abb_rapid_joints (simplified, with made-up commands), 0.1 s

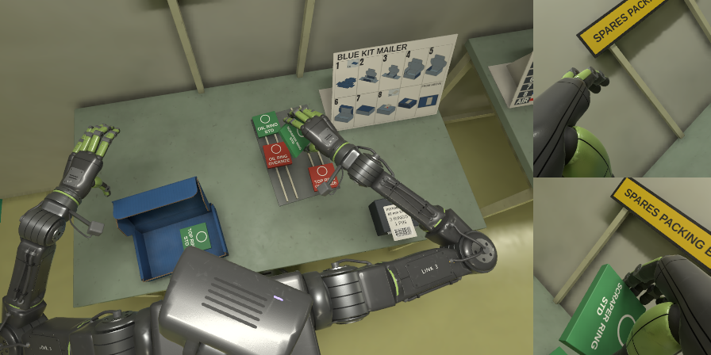R joints 4 79 -2 133 55 -27 28, 466 -239 1126, 54 31 -79, 68 39 62, 86, tips 15 -8 124, 20 94 127, 4 93 126, -13 90 122, -28 91 108. L joints 16 61 7 132 69 -53 12, 464 236 1167, 51 -30 -81, -70 40 -59, 96, tips 15 36 106, 21 -130 107, 4 -131 108, -12 -131 104, -30 -124 84. Torso joints 476. Base. Camera 73 -74 1945, 33 -7 -94, -20 -98 0
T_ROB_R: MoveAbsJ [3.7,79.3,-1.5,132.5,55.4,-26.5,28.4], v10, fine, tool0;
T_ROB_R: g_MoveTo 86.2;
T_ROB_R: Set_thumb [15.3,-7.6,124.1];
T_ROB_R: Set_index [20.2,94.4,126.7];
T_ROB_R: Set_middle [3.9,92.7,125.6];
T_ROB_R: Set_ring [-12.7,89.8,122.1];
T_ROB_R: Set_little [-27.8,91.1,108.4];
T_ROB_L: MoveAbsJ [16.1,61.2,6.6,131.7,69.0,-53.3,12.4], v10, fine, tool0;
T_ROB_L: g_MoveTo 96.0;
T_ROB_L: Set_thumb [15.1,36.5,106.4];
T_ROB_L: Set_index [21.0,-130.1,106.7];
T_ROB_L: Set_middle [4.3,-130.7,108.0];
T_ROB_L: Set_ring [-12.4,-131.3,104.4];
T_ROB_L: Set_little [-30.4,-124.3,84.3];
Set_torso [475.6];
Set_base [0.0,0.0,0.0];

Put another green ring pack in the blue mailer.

T_ROB_R: MoveAbsJ [3.6,79.3,-1.5,132.4,55.3,-26.5,28.3], v300, fine, tool0;
T_ROB_R: g_MoveTo 71.6;
T_ROB_R: Set_thumb [14.7,3.5,126.1];
T_ROB_R: Set_index [20.0,92.6,127.0];
T_ROB_R: Set_middle [4.1,83.2,125.1];
T_ROB_R: Set_ring [-12.5,89.9,121.3];
T_ROB_L: MoveAbsJ [16.3,61.2,6.3,131.6,68.8,-53.3,12.5], v400, fine, tool0;
T_ROB_L: Set_thumb [14.6,36.6,105.4];
T_ROB_L: Set_index [20.9,-130.1,106.6];
T_ROB_L: Set_middle [4.3,-130.5,107.6];
T_ROB_L: Set_ring [-12.3,-131.2,104.4];
T_ROB_L: Set_little [-30.7,-125.9,83.3];
Set_base [-43.0,23.3,1.2];
